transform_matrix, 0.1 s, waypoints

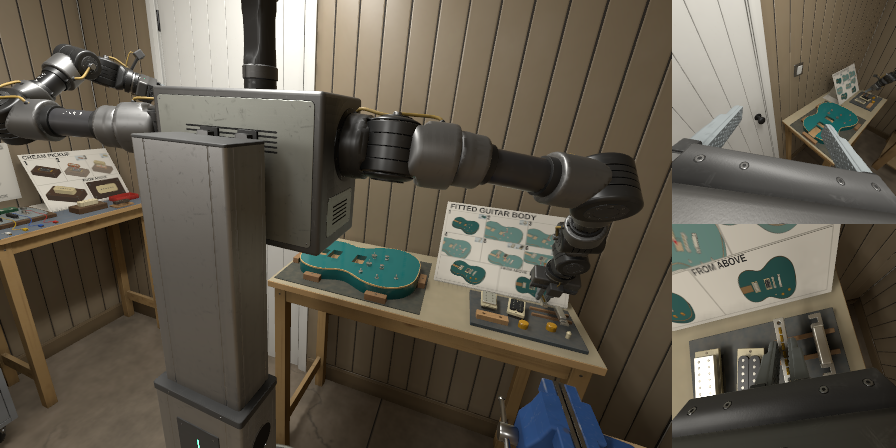R 531 -664 933, 53 1 -85, 2 -100 0, 13. L 346 529 1435, 75 -59 -29, -66 -71 -25, 110. Base. Camera -499 -392 1422, 88 35 -33, 39 -92 6
right matrix: 0.849 0.022 0.527 0.531 0.018 -1.000 0.012 -0.664 0.528 -0.001 -0.849 0.933; gripper: 0.013
left matrix: 0.061 -0.657 0.752 0.346 -0.377 -0.713 -0.592 0.529 0.924 -0.247 -0.291 1.435; gripper: 0.110
base: 0.000 0.000 0.000

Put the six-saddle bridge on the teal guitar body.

right matrix: 0.852 0.019 0.524 0.534 0.013 -1.000 0.016 -0.580 0.524 -0.007 -0.852 0.967; gripper: 0.000
left matrix: 0.061 -0.656 0.752 0.346 -0.377 -0.713 -0.591 0.530 0.924 -0.247 -0.291 1.435
base: 0.000 0.000 0.001
